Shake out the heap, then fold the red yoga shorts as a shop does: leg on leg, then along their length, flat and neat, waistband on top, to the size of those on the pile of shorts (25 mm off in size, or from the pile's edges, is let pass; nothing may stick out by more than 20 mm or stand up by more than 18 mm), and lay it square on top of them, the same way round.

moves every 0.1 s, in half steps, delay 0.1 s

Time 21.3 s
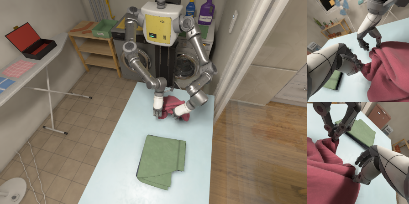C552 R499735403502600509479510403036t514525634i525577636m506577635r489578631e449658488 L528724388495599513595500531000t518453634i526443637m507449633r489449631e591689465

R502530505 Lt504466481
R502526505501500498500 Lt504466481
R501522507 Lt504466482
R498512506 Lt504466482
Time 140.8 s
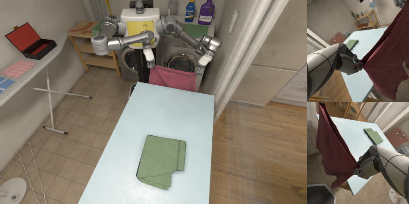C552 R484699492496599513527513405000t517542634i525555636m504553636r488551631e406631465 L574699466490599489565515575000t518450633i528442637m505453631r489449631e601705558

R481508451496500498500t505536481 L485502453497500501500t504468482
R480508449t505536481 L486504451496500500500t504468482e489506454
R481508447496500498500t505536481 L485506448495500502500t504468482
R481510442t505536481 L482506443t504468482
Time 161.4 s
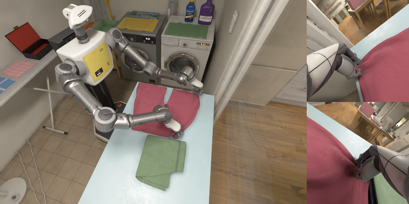C552 R525744366502600499587498451010t516535634i525563635m507560635r488559632e428661346 L577744453502600499405503530006t516463635i525441636m507441636r488445632e479716505

R492502503t501505500i499495500m500495500r500494500 L493500501t501494499i500507498m500507499
Rt501505500i500494500m500495500r500495500 Lt501494499m500507499
Rt501505500i500494500m500494500 Lt502483495i497508497m499505497
Rt501507499i500493498m500499499 L497502501t504469488i495515494m499509495
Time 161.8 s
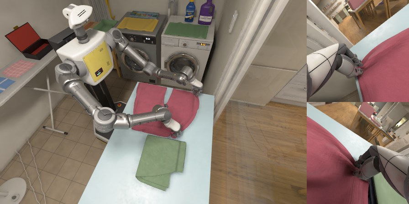C552 R524744367502600499587497451003t516537635i525558636m507556636r488553632e427660345 L577744453502600499405503530001t516463635i526446635m507445637r489449632e479716505

Rt501511497i498493498m499496498 Lt505459480i494521490m498512493
Rt503526491i497487495m499491496 Lt505461481
Rt505537483i495480491m499487494 Lt505461480i495521489
Rt505540480i494478489m499486493 Lt505462481
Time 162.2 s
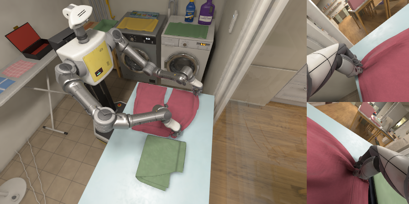C552 R524744367502600499587498451001t516538635i526555636m507556636r488552632e427660345 L577744453502600499405503530000t517460635i525446636m504447635r489449632e479717505

Rt505540480 Lt505462481
Rt505540480 Lt505462481
Rt505539481 Lt505462481
R497500501t505539481 L497494501t505462481
R496494500t505539481 L495482502t505462481
R493486501500498500500t505539481 L490470502501500498500t505463481
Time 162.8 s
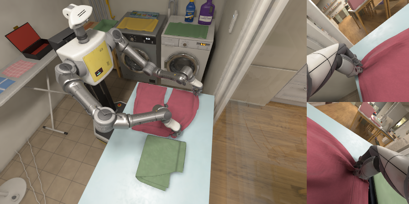C552 R524744367502600499587498451000t517539635i526555636m505556637r488552632e427660345 L576744453502600499405502530000t517459635i525445636m504447635r488449632e479717505

R491480501501496498500t505539481 L486462503t505463481
R490476502501494498500t505539481 L481456503499500497500t505463481
R490474504499494497500t505539481 L481450505499500497500t505463481
R490474504499492497500t505539481 L477448508500500496500t505463481
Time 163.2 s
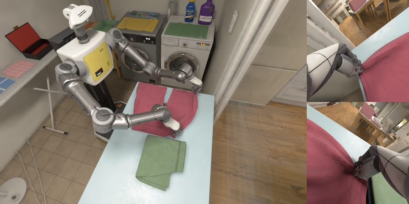C552 R523741367503600499588497453000t517539635i526555636m505556637r488552632e426658343 L574737454504600499405504530000t517459635i525445636m504447635r489449632e478717506

R488474504499492497500t505539481 L473444508498500495500t505463481
R485474505499490497500t505539481 L466440510498500495500t505463481
R483474504499490497500t505539481 L461438510498498495500t505463481
R482476506499490497500t505539481 L458440513499498493500t505463481
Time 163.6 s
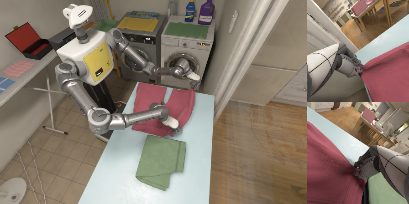C552 R521736368505600498591495459000t517539635i526555636m505556637r488552632e423655340 L569726455507600498405508530000t517459635i525445636m504447635r489449632e477718507

R483476504499490497500t505539481 L455442514499498493500t505463481
R482478506499490497500t505539481 L453448515498498495500t505463481
R483478504499490497500t505539480 L451452514498500495500t505463481
R485480505499492497500t505539480 L449456514t505463481
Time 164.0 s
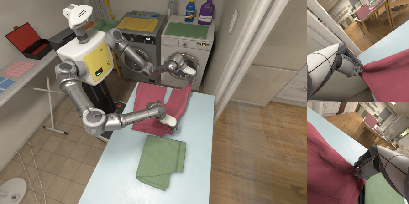C552 R518731369507600497594492466000t517539635i526555636m505556637r488552632e419652337 L560714458513599496405513528000t517459635i525445636m504447635r489449632e475721509

R485480505501492498500t505539481 L448460515499500497500t505463481
R487482505501492498500t505539481 L448464515499500497500t505463481
R487484505499494497500t505539481 L451468514500500496500t505463481e492506508
R488486504498494499500t505539481 L454474511t505463481e494506508
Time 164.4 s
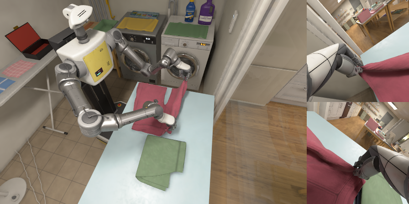C552 R516727370509600498595491472000t517539635i526555636m505557637r488552632e416649334 L550705461516599495406517528000t517459635i525445636m504447635r489449632e472723510

R490488502500494500500t505539481 L460478514499500497500t505463481
R493492501t505539481 L470486509t505463481
Rt505539481 L486492503t505463481
Rt505539481 Lt505463481
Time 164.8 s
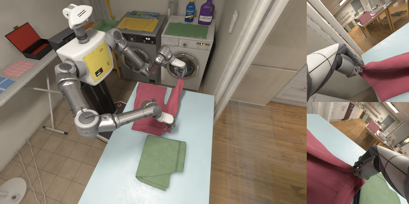C552 R514725370510600498596490475000t517539635i526555636m505557637r488552632e414648333 L542701463519598494406520528000t517459634i525445636m504447635r489449632e470724511

R499498502t505539481 Lt505463481
Rt505539481 Lt505463481
Rt505539481 Lt505463481
Rt505539481 Lt505463481
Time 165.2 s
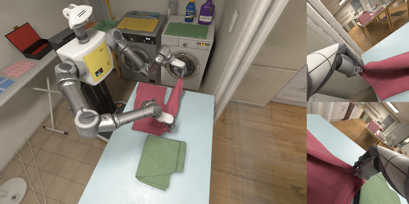C552 R514725370510600498596490475000t517539635i526555636m505557637r488552632e414648333 L542701463518598495406519528000t517459634i525445636m504447635r489449632e470724511

Rt505539481 Lt505463481
Rt505539481 Lt505463481
Rt505539481 Lt505463481
Rt505539481 Lt505463481
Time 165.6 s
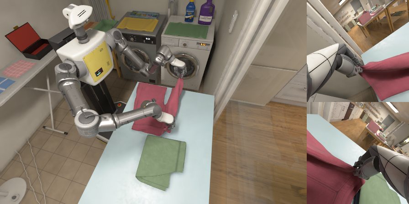C552 R514725370510600498596490475000t517539635i526555636m505557637r488552632e414648333 L542701463518598495406519528000t517459634i525445636m504447635r488449632e470724511

Rt505539481 Lt505463481
Rt505539481 Lt505463481
Rt505539481 Lt505463481
Rt505539481 Lt505463481
Rt505539481 Lt505463481
Rt505539481 Lt505463481
Rt505539481 Lt505463481 B494499500
Rt505539481 Lt505463481 B481497500
Rt505539481 Lt505463481 B465494500
R488490504499500497500t505539481 Lt505463481 B453491500
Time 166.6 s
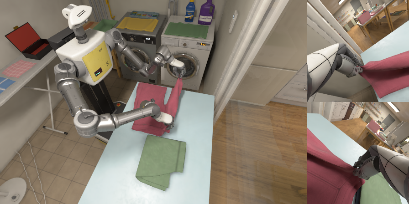C552 R510726371509600498596491475000t517539635i526555636m505557637r488552632e411648334 L538702464518598495406518528000t517459634i525445636m504447635r489449632e467724512

Rt505539480 Lt505463481 B445490499
Rt505539480 Lt505463481 B443490499
Rt505539481 Lt505463481 B447490499
R504502500t505539481 Lt505463481 B456492500
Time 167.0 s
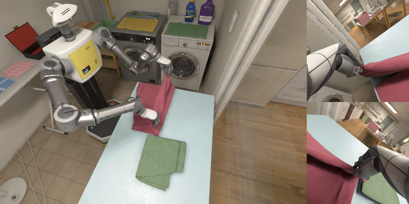C552 R486725378510599497596489475000t517539635i526555636m505557637r488552632e390648340 L514700471519598495406519528000t517459634i525445636m504447635r489449632e446724518

Rt505539481 Lt505463481 B468494500
Rt505539481 Lt505463481 B484497500
Rt505539481 Lt505463481
Rt505539481 Lt505463481
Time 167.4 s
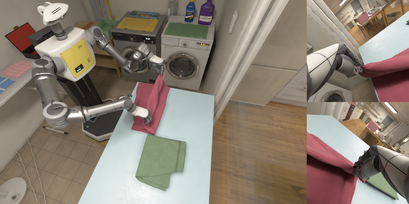C552 R475725381510599497596489475000t517539635i526555636m505557637r488552632e376648345 L503700474519598495406519528000t517459634i525445636m504447635r489449632e433724522

Rt505539481 Lt505463481
Rt505539481 Lt505463481
Rt505539481 Lt505463481
Rt505539481 Lt505463481
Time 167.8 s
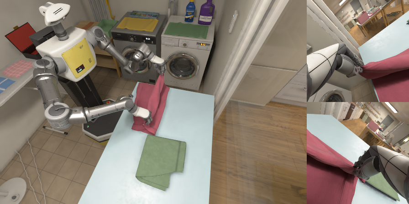C552 R476725381510599498596490475000t517539635i526555636m505557637r488552632e376648344 L504701474518598495406519528000t517459634i525445636m504447635r489449632e433724522

Rt505539481 Lt505463481
Rt505539481 Lt505463481
Rt505539481 Lt505463481
Rt505539481 Lt505463481
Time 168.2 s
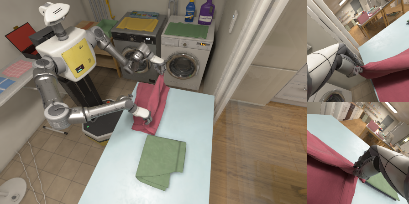C552 R476725381510599498596490475000t517539635i526555636m505557637r488552632e376648344 L504701474518598495406519528000t517459634i525445636m504447635r489449632e433724522

Rt505539481 Lt505463481
Rt505539481 Lt505463481
Rt505539481 Lt505463481
Rt505539481 Lt505463481
Rt505539481 Lt505463481
Rt505539481 Lt505463481
Rt505539481 Lt505463481
Rt505539481 Lt505463481
Rt505539481 Lt505463481
Rt505539481 Lt505463481
R495500502t505539481 L490502504499500497500t505463481
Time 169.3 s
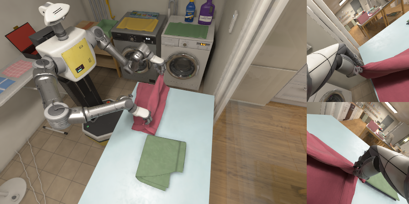C552 R476725381510599498596490475000t517539635i526555636m505557637r488552632e376648344 L504701474518598495406519528000t517459634i525445636m504447635r489449632e433724522

R492502503499496497500t505539481 L477508508498500495500t505463481
R490504502500494496500t505539481 L465514511499498493500t505463481
R490506504500494496500t505539481 L460516514499498493500t505463481
R488508504500494496500t505539481 L456522512497498492500t505463481
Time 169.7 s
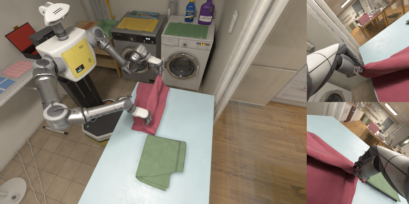C552 R475726381512599498597488477000t517539635i526555636m505557637r488552632e375648344 L499703476522597494407523527000t517459634i525445636m504447635r489449632e429727524

R487510505498492495500t505539481 L453526513498500490500t505463481
R488512504498492495500t505539480 L452530517498500488500t505463481
R488512504500494496500t505539480 L452532517496498488500t505463481
R486512503500494496500t505539481 L451536514496498490500t505463481
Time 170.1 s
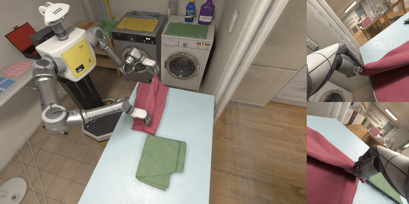C552 R473729382516599497597484483000t517539635i526555636m505557637r488552632e373650342 L490709479530595492409531526000t517459634i525445636m504447635r488449632e417734530

R486514503499492493500t505539481 L451540514496500490500t505463481
R488514504499492493500t505539481 L453542515496500488500t505463481
R487514505499492493500t505539481 L455546516496500488500t505463481e417518559
R488516504500494496500t505539481 L457548515496500488500t505463481e421510565
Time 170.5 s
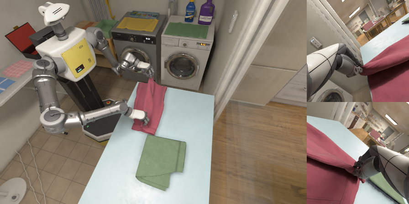C552 R471732383520598498597480488000t517540635i526555636m505557637r488552632e370653341 L480717481538592490411539525000t517459634i525445636m504447635r488449632e399741538

R490516502500494496500t505539481 L460550514496500488500t505463481e416506556
R490516502500494496500t505539481 L462550513496500490500t505463481e416502547
R490516502500494494500t505539481 L465550511496500490500t505463481e427496550
R490514502500496494500t505539481 L468550510498500490500t505463481e432494543
